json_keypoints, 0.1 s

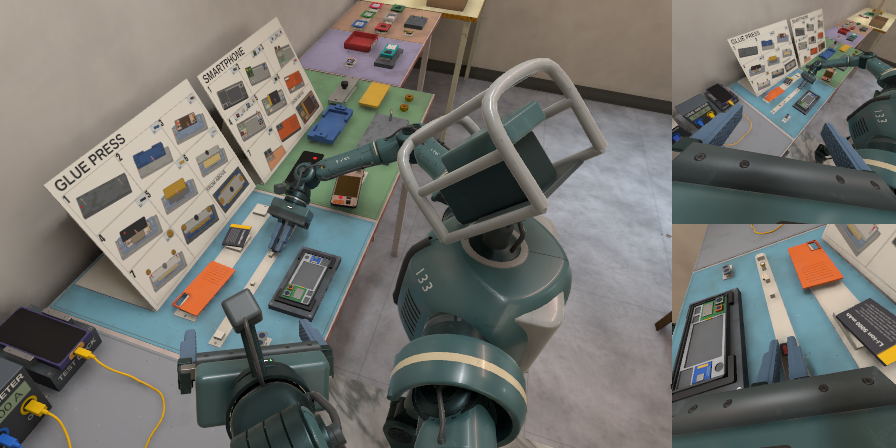R 504 -256 24, 16 80 -57, 98 -19 0, 11. L 293 314 492, 47 -72 -50, -87 -48 -12, 110. Base. Camera 138 585 932, 18 -72 -67, -96 -27 4
{"right": {"points": [485.4, -352.6, 93.0, 488.9, -253.2, 24.1, 519.7, -259.2, 24.0]}, "left": {"points": [236.3, 400.7, 552.6, 236.4, 282.6, 484.1, 349.3, 345.1, 500.2]}, "base": [0.0, 0.0, 0.000]}

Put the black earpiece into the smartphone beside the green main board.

{"right": {"points": [483.5, -348.8, 100.9, 488.0, -250.4, 30.7, 515.9, -255.9, 30.6]}, "left": {"points": [236.4, 400.6, 552.5, 236.6, 282.6, 484.1, 349.5, 345.0, 500.2]}, "base": [-0.1, 0.0, 0.000]}
